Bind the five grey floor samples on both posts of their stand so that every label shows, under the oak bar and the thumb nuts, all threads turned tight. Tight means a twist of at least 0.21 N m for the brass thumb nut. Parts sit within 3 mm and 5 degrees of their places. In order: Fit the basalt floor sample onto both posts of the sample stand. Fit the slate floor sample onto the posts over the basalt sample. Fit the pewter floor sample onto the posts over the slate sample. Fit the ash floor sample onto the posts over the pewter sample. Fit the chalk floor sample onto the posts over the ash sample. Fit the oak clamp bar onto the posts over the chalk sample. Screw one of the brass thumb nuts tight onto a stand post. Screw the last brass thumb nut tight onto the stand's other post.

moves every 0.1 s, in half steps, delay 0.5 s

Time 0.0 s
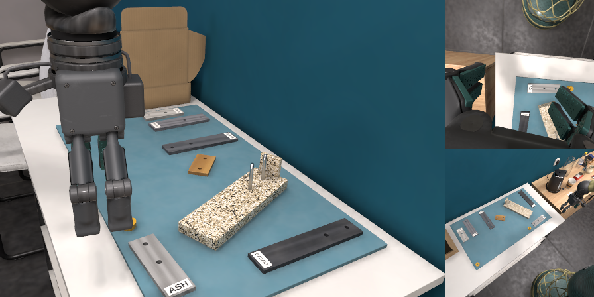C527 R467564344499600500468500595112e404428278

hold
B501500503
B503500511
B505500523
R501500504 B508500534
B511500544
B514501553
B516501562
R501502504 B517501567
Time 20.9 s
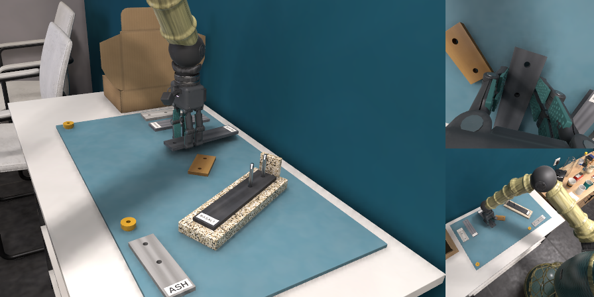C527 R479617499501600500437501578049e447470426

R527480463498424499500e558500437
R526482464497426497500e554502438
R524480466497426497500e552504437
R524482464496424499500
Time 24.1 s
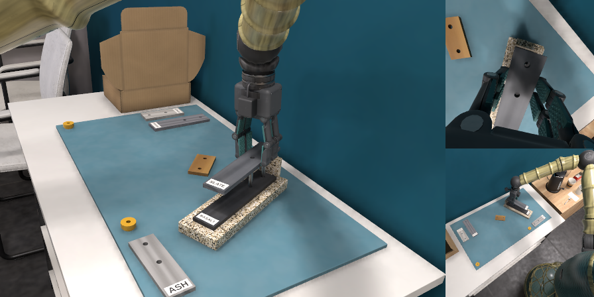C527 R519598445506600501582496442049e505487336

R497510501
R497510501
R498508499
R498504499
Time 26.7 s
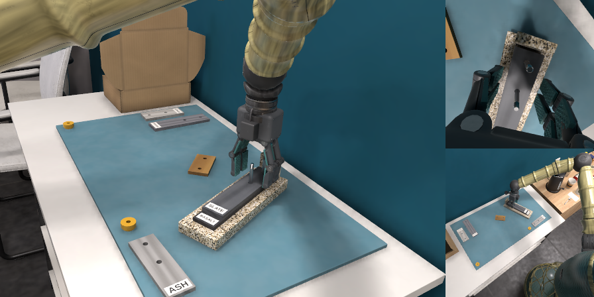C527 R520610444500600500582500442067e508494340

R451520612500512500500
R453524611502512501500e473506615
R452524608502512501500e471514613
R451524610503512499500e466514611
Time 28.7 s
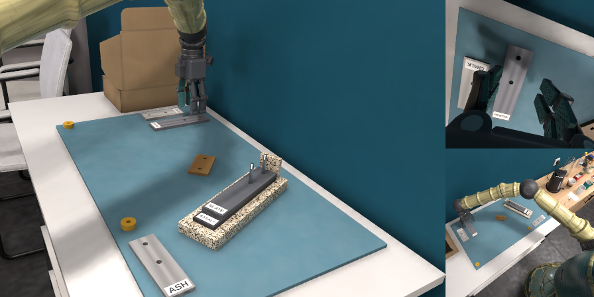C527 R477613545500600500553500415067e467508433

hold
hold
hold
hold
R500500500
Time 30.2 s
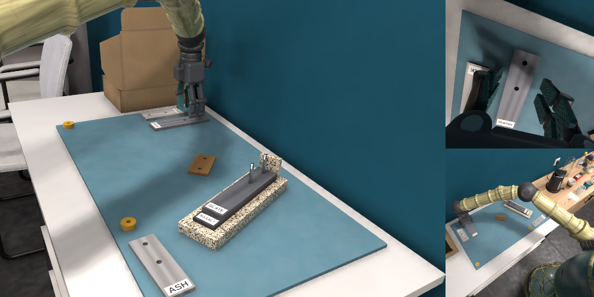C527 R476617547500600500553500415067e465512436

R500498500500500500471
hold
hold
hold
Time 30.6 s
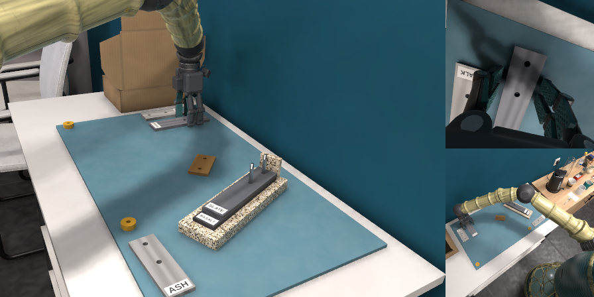C527 R475623546500600500553500415067e465516437

hold
hold
R501486496
R504472487
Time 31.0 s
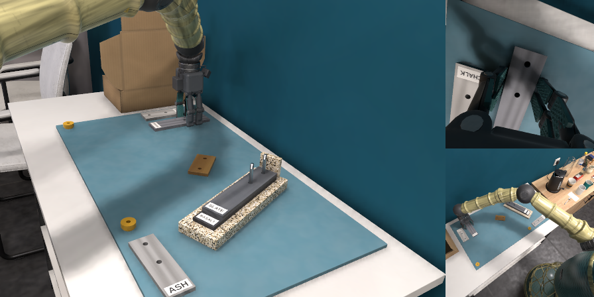C527 R475623547500600500553500415049e465516437

R514460465501498498500
R524456439501494498500
R539454414500492500500
R546460397498488499500e562438413
R549464390498486499500e563442405
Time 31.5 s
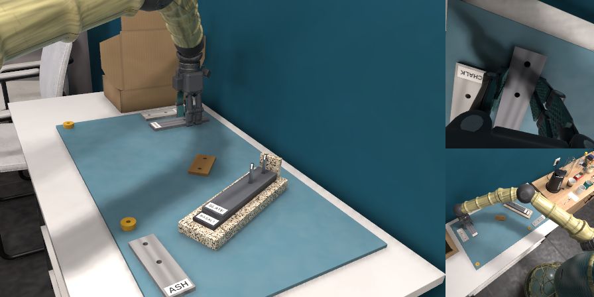C527 R476622546500600500553500415049e465515436

R548468385498486499500e558446401
R548468385499486497500e554452400
R550468386497486497500e549458396
R549470388496486499500
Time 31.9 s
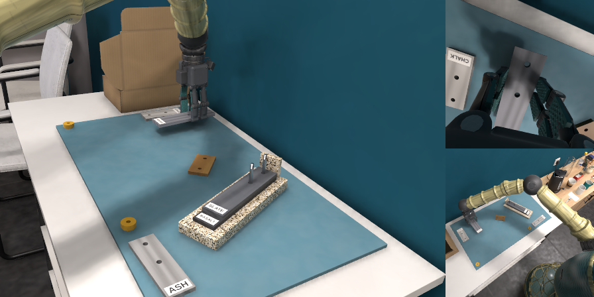C527 R481613534502600501556500417049e473502425

R549472388496486499500
R550470386499486497500
R548470385499486497500
R547472389496486499500e536492383
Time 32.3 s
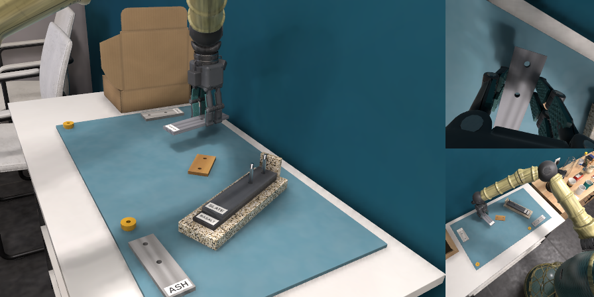C527 R491606509504600502565499424049e486490403

R548476393496486499500
R546482397498488499500
R542486404498490499500
R537498413496492499500
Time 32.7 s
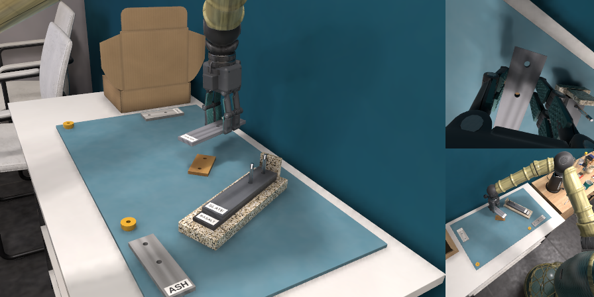C527 R502600484505600502573497431049e494482379

R533510426e517522428
R522520452e512520456
R510522476
R502514494
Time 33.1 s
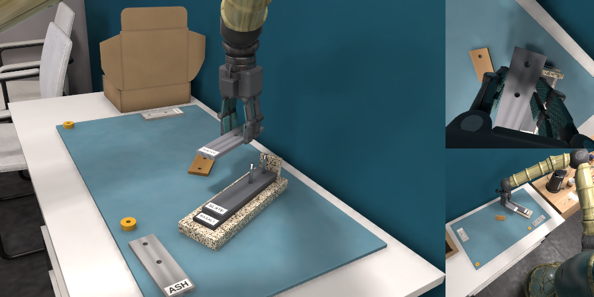C527 R512595461506600502579497439049e501481353

R498502499500500500500
hold
R500498500
hold
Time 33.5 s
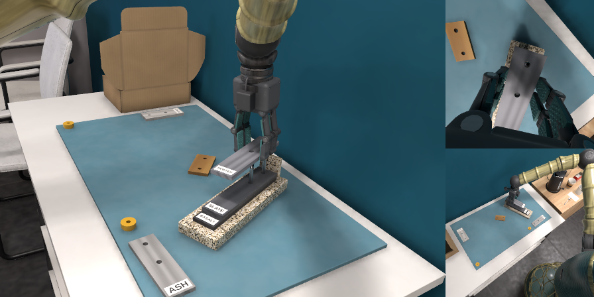C527 R519597445506600501581496442049e504485337

R499504502
R497506501
R498510499
R498510499
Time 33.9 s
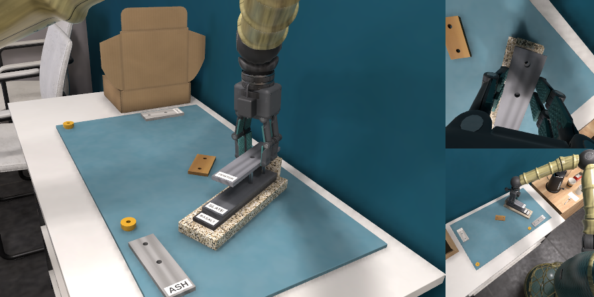C527 R519598444506600501581495442049e505486337

R498510499
R498510499
R498510499
R498510499
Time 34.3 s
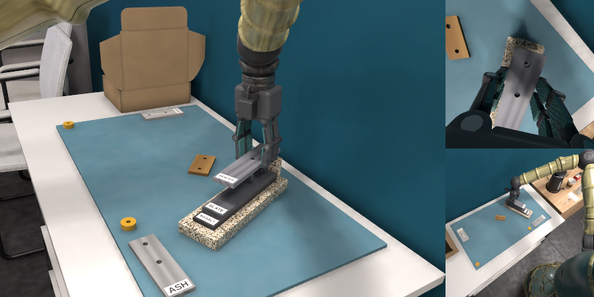C527 R519599444506600501581496442049e505486337

R497508501
R497504501
hold
hold
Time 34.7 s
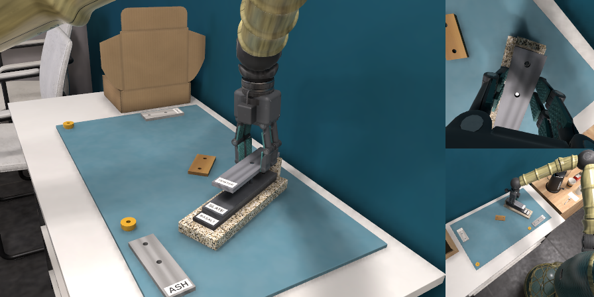C527 R519602444506600501581496442049e505487338

hold
hold
hold
hold
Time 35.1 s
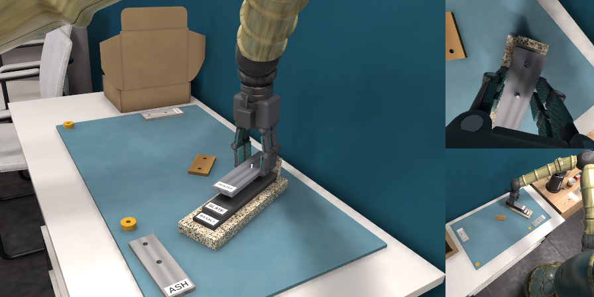C527 R519604444506600501581496442049e505487339

hold
R498508499499500504500
R500520500498500506500
R500528500498500508500
R500530500499500508500
R500522500
R498516499499500502517
hold
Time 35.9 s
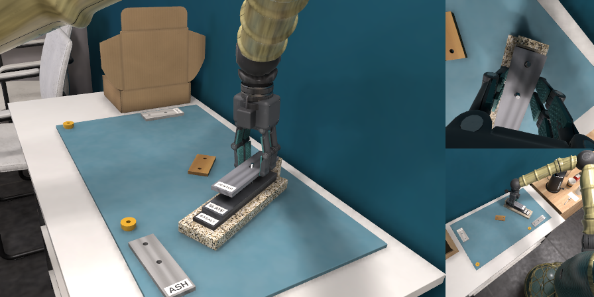C527 R519605444505600501581496442049e506488339

hold
hold
hold
hold
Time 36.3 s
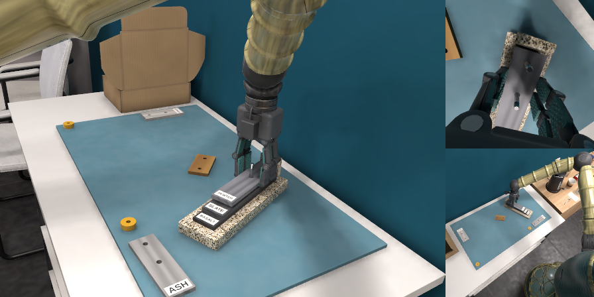C527 R520611444500600500581500442049e507492341

R497484501e501502490
R498468499500508500500
R496450494500534500500
R490440491500564500500
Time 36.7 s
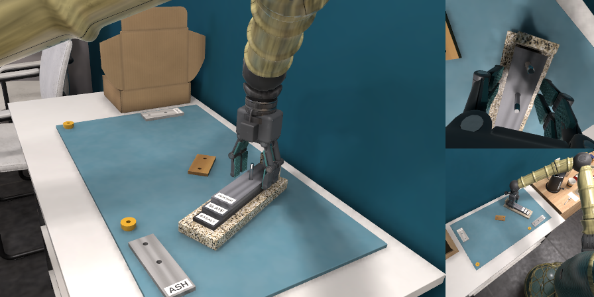C527 R520612444500600500581500442067e507492342

R482446484500584500500
R478460476500594500500e474448483
R473476468500600500500e473450485
R470490463500600500500e469448492
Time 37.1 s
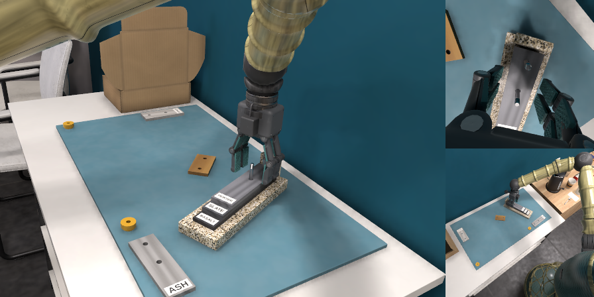C527 R519607444500600500578500437067e507492340

R468498462500600500500e464444501
R468502462499600502500e461442508
R466506462499600502500e459440516
R468508462498598499500e455440523
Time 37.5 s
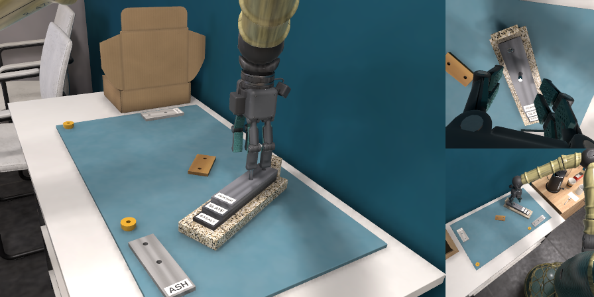C527 R516597440500600501524500403067e502481337

R468506462498598499500
R468506462499600502500
R468506462499600502500
R468506462500600500500
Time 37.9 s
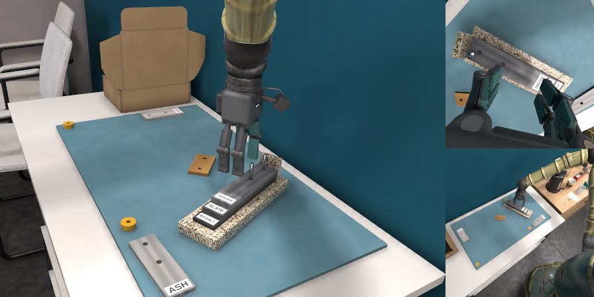C527 R509597432500600501450501413067e494469336

R468506462500598500500e435448550
R466506462500600500500e438456549
R469506460500600500500e436460553
R469506460499598502500
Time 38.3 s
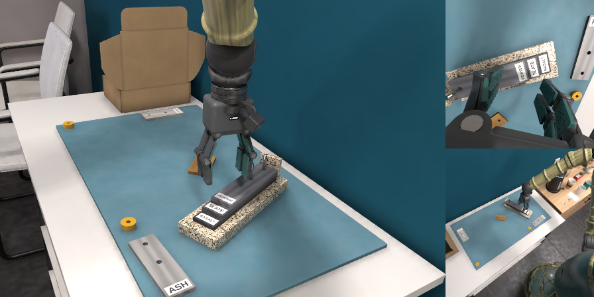C527 R502599423500600500404500472067e483455342

R468506462499598502500
R468508462500598500500
R468508462500600500500
R468506462499600502500
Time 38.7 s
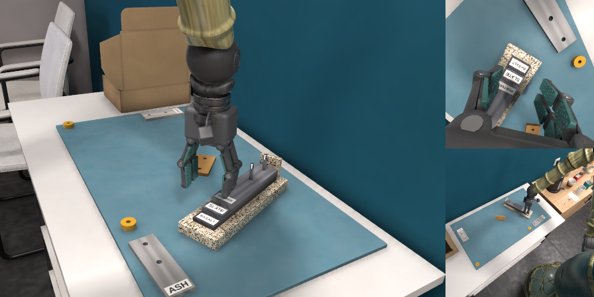C527 R495601415501600501411500546067e469443354

R470506463499598502500
R470508463500598500500
R466512462498598499500
R467516460498594499500
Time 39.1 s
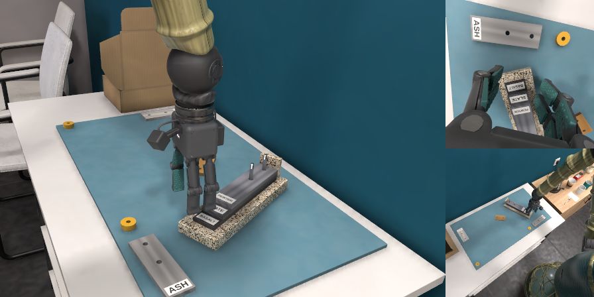C527 R488603407500600501467500594067e456437366

R466530462500578500500
R469542460500556500500
R480542472499530502500
R490532491
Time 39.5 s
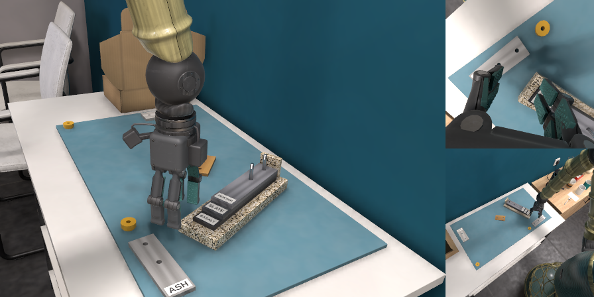C527 R481605398500600501542499591067e447434374

R494516498500500500500
R498504499
hold
hold
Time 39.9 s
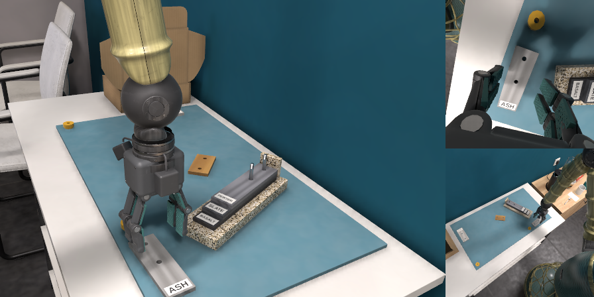C527 R474612390500600500582500558067e447436380

R501516504
R500532506
R501536504
R501530503
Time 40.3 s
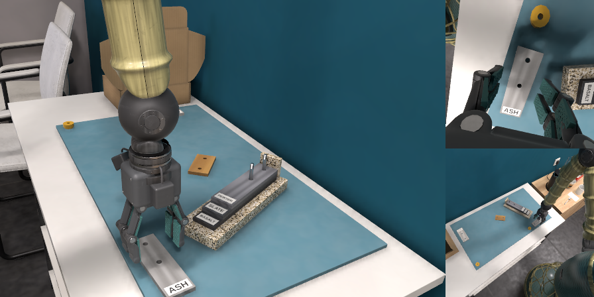C527 R473615389500600500583500556067e452439381

R500518500
hold
hold
R497498501500500500471
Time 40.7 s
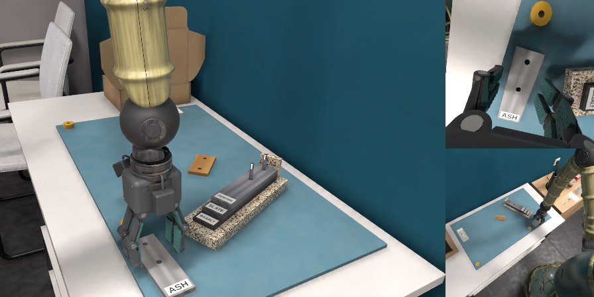C527 R474620390500600500583500556067e455442382

hold
hold
hold
hold
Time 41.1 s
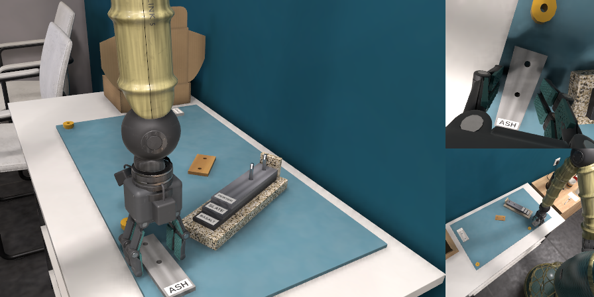C527 R474623390500600500583500556067e460446384

hold
R500486500
R503472503501502498500
R512456514501510498500
R524444531501520498500
R542440552501538498500e429470523
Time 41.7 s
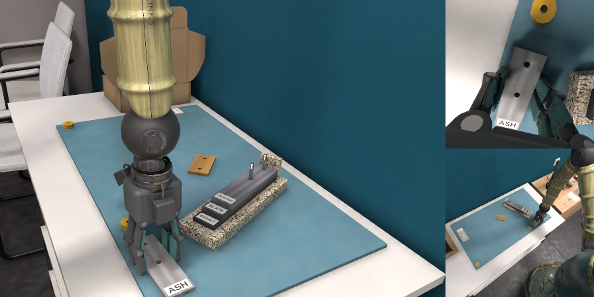C527 R474623390500600500583500556049e460446384

R556444567501552496500e428482546
R567450579501558496500e428498565
R569456584501560496500
R569462584503560497500
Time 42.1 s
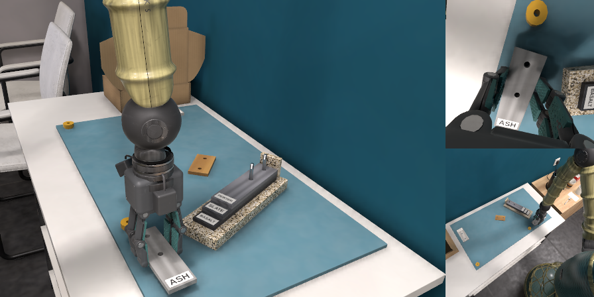C527 R475618392501600500584499554049e454442383

R569464584504560495500
R570468582504558495500
R568472581506556496500e470544572
R563478577505552497500e481546563
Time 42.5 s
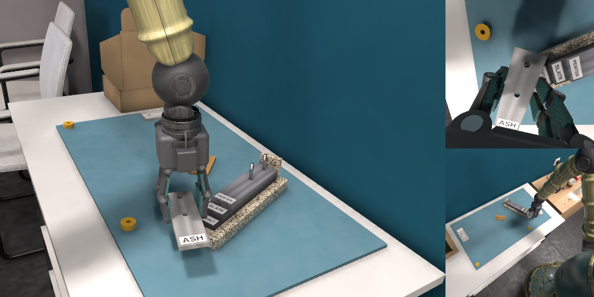C527 R487605406503600500598497521049e438438393

R559484570503546497500e490550558
R553498562503530497500e503548547
R544508552503516499500e516542535
R529516533e518530521
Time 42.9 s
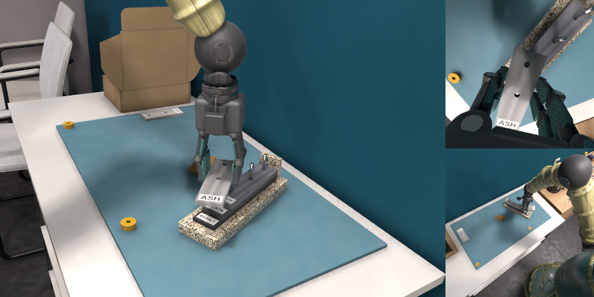C527 R502598424505600500597496475049e426445412

R515520513e516516509
R503512503e512506502
hold
hold
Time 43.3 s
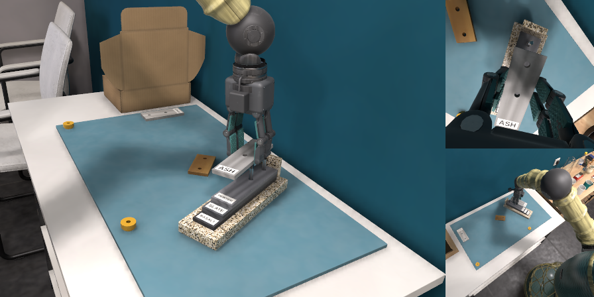C527 R515595440506600501583495445049e424456425

R498500499
hold
hold
R498500499
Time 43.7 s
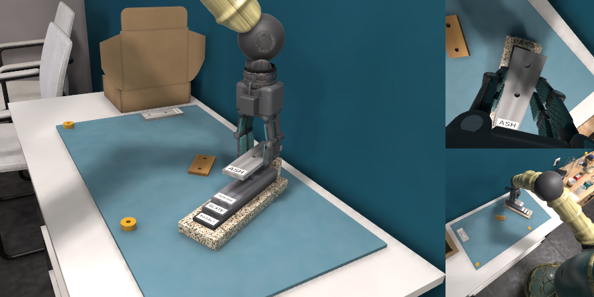C527 R519598445506600501582496443049e427461428

R497504501
R496508505
R496510505
R496508505
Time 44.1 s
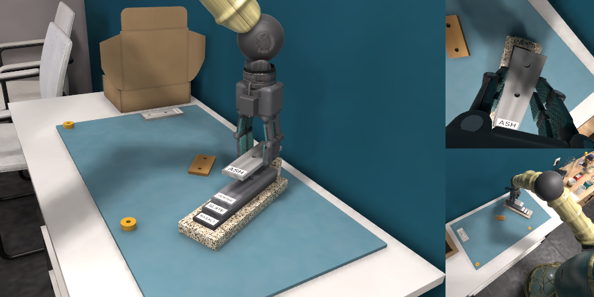C527 R519598445506600501582496443049e427461428

R497508503
R497510501
R498512499
R498510499
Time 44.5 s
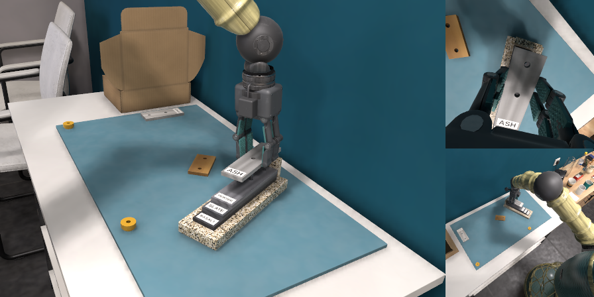C527 R519600445506600501582496443049e427461429

R498510499
R498510499
R498508499
R498504499
